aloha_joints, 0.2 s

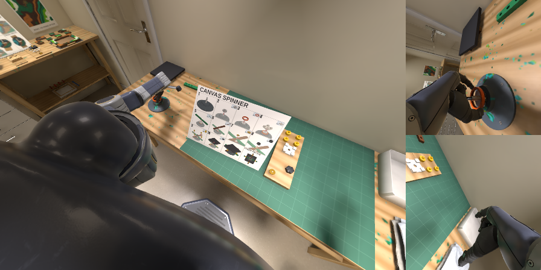R joints 73 56 -54 107 39 -89 -15, 482 -438 273, 8 -41 -91, 98 18 0, 72, tips 15 -12 123, 15 105 124, 6 44 75, -10 40 66, -21 39 60. L joints 65 67 -90 45 28 -56 39, 490 673 62, -31 31 -90, -70 -71 -1, 34, tips 15 -13 124, 15 -81 125, 6 -45 63, -10 -42 56, -22 -42 51. Torso joints 629. Base. Head 34 57. Camera 91 40 677, 44 30 -84, 56 -83 0
[1.133, 1.167, -1.566, 0.789, 0.482, -0.984, 0.689, 0.36, 0.015, -0.013, 0.124, 0.015, -0.081, 0.125, 0.006, -0.045, 0.063, -0.010, -0.042, 0.056, -0.022, -0.042, 0.051, 1.274, 0.970, -0.936, 1.862, 0.679, -1.559, -0.260, 0.75, 0.015, -0.012, 0.123, 0.015, 0.105, 0.124, 0.006, 0.044, 0.075, -0.010, 0.040, 0.066, -0.021, 0.039, 0.060, 0.629, 0.000, 0.000, 0.000, 0.596, 1.000]

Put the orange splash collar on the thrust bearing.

[1.127, 1.159, -1.566, 0.777, 0.476, -0.973, 0.692, 0.20, 0.016, -0.029, 0.122, 0.016, -0.066, 0.123, 0.006, -0.045, 0.062, -0.010, -0.043, 0.056, -0.021, -0.041, 0.051, 1.275, 0.970, -0.936, 1.862, 0.679, -1.559, -0.260, 0.75, 0.015, -0.012, 0.123, 0.015, 0.106, 0.124, 0.006, 0.044, 0.075, -0.010, 0.040, 0.066, -0.021, 0.038, 0.061, 0.630, 0.000, 0.000, 0.000, 0.595, 1.000]
